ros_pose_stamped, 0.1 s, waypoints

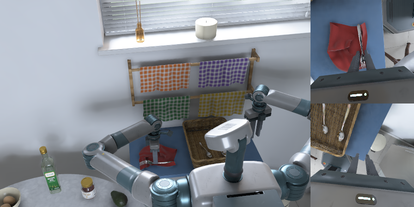R 568 -291 152, -1 0 -100, 25 -97 0, 26. L 584 240 30, 1 0 -100, -100 6 -1, 19. Base. Camera -752 311 1364, 81 -5 -58, -10 -99 -5
right_pose: {position: {x: 0.5685, y: -0.2913, z: 0.1523}, orientation: {x: -0.992, y: -0.128, z: 0.003, w: 0.000}}
right_gripper: {position: 0.0260}
left_pose: {position: {x: 0.5836, y: 0.2400, z: 0.0296}, orientation: {x: -0.686, y: 0.728, z: -0.002, w: 0.004}}
left_gripper: {position: 0.0190}
base: {forward: 0.0000, left: 0.0000, turn_left: 0.000}

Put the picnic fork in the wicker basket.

right_pose: {position: {x: 0.5690, y: -0.2917, z: 0.1515}, orientation: {x: -0.992, y: -0.128, z: 0.003, w: 0.000}}
left_pose: {position: {x: 0.5834, y: 0.2402, z: 0.0258}, orientation: {x: -0.685, y: 0.728, z: -0.002, w: 0.004}}
base: {forward: -0.0003, left: -0.0005, turn_left: 0.000}
